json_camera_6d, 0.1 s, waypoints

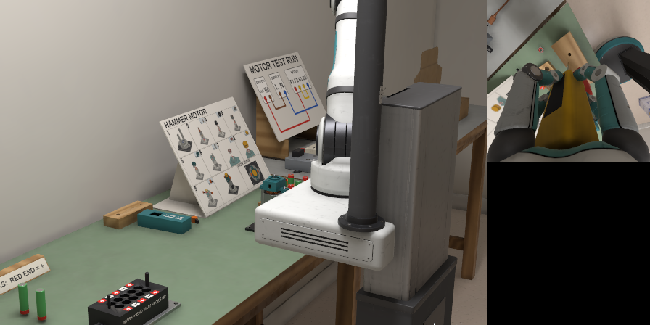R 302 -101 2223, -1 95 33, -51 28 -82, 34, tips 0 -29 145, 26 -11 145, 9 21 144, -4 23 143, -24 -5 145. Base. Camera 1594, 0 -96 -27
{"arm": {"position": [0.302, -0.101, 2.223], "rotation": [0.863, 0.175, -0.475, -0.506, 0.276, -0.817], "gripper": 0.034, "thumb": [0.000, -0.029, 0.145], "index": [0.026, -0.011, 0.145], "middle": [0.009, 0.021, 0.144], "ring": [-0.004, 0.023, 0.143], "little": [-0.024, -0.005, 0.145]}, "base": [0.000, 0.000, 0.000]}

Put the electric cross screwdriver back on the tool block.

{"arm": {"position": [0.315, -0.085, 2.238], "rotation": [0.861, 0.158, -0.483, -0.508, 0.255, -0.823], "gripper": 0.020, "thumb": [0.000, 0.015, 0.112], "index": [-0.026, 0.005, 0.093], "middle": [-0.013, -0.021, 0.096], "ring": [0.016, -0.019, 0.096], "little": [0.025, 0.009, 0.093]}, "base": [0.000, -0.001, 0.000]}
